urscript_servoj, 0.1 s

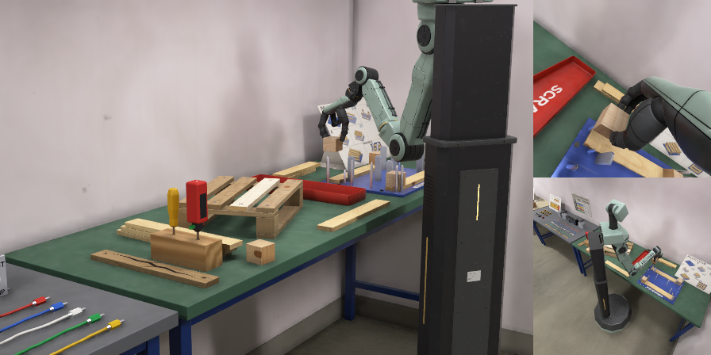R joints -8 17 120 17 -102 -20, 581 144 1041, 1 -1 -100, 80 60 0, 49, tips 18 22 149, 31 90 150, 8 90 150, -13 52 67. Torso joints 714. Base. Camera -2083 1261 1496, 93 -30 -21, -30 -95 0
servoj([-0.1348, 0.2895, 2.0934, 0.2957, -1.7837, -0.3537])
rq_move(146)
set_thumb([0.018, 0.022, 0.149])
set_index([0.031, 0.090, 0.150])
set_middle([0.008, 0.090, 0.150])
set_ring([-0.013, 0.052, 0.067])
set_torso([0.714])
set_base([0.000, 0.000, 0.0000])

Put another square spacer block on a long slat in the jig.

servoj([-0.1546, 0.2940, 2.0837, 0.3129, -1.7904, -0.3662])
rq_move(180)
set_thumb([0.020, 0.050, 0.143])
set_index([0.029, 0.076, 0.147])
set_middle([0.008, 0.078, 0.147])
set_base([0.000, 0.000, 0.0003])
